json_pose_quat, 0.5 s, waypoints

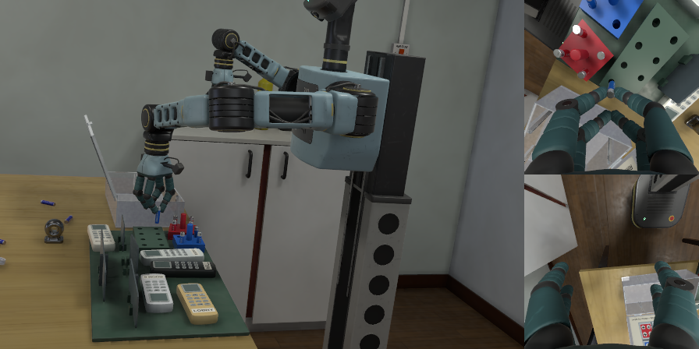R 273 -420 271, 0 0 -100, 0 100 0, 112, tips 19 -66 131, 19 66 131, -19 66 131, -19 -66 131. L 477 3 79, 0 0 -100, 77 64 0, 5, tips 19 9 131, 19 -12 132, -19 -6 130, -19 5 130. Base. Camera 538 1479 525, -21 -95 -23, -98 19 10
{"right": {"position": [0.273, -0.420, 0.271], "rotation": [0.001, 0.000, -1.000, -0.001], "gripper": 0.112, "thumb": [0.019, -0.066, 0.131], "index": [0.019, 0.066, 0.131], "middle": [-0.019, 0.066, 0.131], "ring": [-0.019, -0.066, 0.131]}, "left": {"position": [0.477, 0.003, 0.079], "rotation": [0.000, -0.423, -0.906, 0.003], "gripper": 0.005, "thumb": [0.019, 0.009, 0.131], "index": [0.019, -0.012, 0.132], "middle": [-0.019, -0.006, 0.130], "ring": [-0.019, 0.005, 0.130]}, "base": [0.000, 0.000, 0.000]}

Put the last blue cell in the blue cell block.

{"right": {"position": [0.272, -0.420, 0.272], "rotation": [0.001, 0.000, -1.000, 0.000]}, "left": {"position": [0.446, 0.057, 0.119], "rotation": [-0.002, -0.231, -0.973, 0.002], "gripper": 0.000, "thumb": [0.019, 0.000, 0.126], "index": [0.019, 0.005, 0.125], "middle": [-0.019, 0.004, 0.125], "ring": [-0.019, -0.006, 0.124]}}
